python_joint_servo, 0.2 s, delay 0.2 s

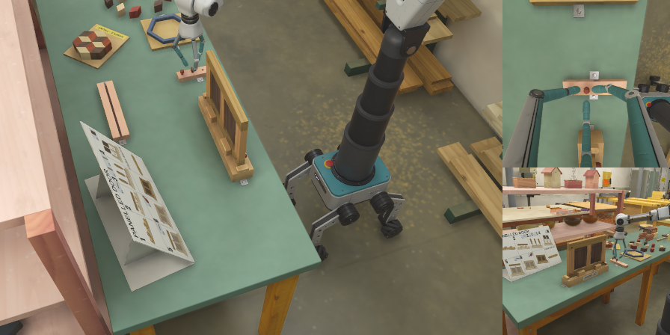R joints 55 46 -74 79 68 -76 -116, 604 -354 59, 0 0 -100, -86 51 0, 29, tips 0 -21 200, 18 10 200, -18 11 200. Torso joints 525. Base. Camera 1004 1026 1374, -26 -53 -80, -93 37 6
arm.servo_j([0.955, 0.798, -1.297, 1.386, 1.182, -1.320, -2.022])
arm.gripper.move(0.029)
arm.move_thumb(0.000, -0.021, 0.200)
arm.move_index(0.018, 0.010, 0.200)
arm.move_middle(-0.018, 0.011, 0.200)
torso.move(0.525)
base.move(0.000, 0.000, 0.000)

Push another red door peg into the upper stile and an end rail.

arm.servo_j([0.938, 0.777, -1.302, 1.344, 1.174, -1.291, -2.036])
arm.gripper.move(0.028)
arm.move_middle(-0.017, 0.011, 0.200)
